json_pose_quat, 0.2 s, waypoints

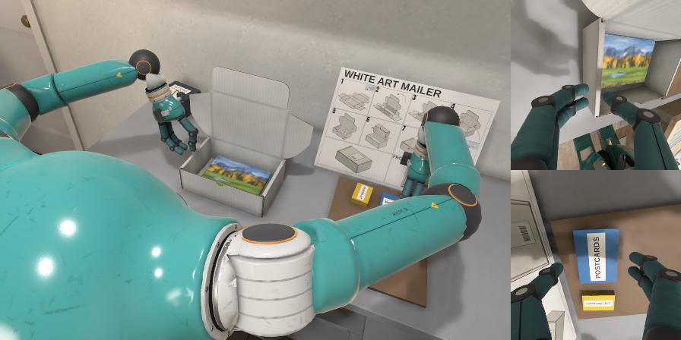R 599 -443 858, -1 -1 -100, -100 3 1, 96, tips 0 -57 146, 12 56 147, -12 56 147. L 479 145 906, -1 -42 -91, -2 -91 42, 20, tips 0 19 146, 12 -18 146, -12 -18 146. Base. Camera -157 -288 1503, 70 25 -67, 38 -92 5
{"right": {"position": [0.599, -0.443, 0.858], "rotation": [0.007, 0.695, -0.719, 0.002], "gripper": 0.096, "thumb": [0.000, -0.057, 0.146], "index": [0.012, 0.056, 0.147], "middle": [-0.012, 0.056, 0.147]}, "left": {"position": [0.479, 0.145, 0.906], "rotation": [0.214, 0.977, -0.010, -0.005], "gripper": 0.020, "thumb": [0.000, 0.019, 0.146], "index": [0.012, -0.018, 0.146], "middle": [-0.012, -0.018, 0.146]}, "base": [0.000, 0.000, 0.000]}

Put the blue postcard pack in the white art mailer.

{"right": {"position": [0.597, -0.439, 0.844], "gripper": 0.097}, "left": {"position": [0.479, 0.145, 0.905], "thumb": [0.000, 0.019, 0.145], "middle": [-0.012, -0.018, 0.147]}}
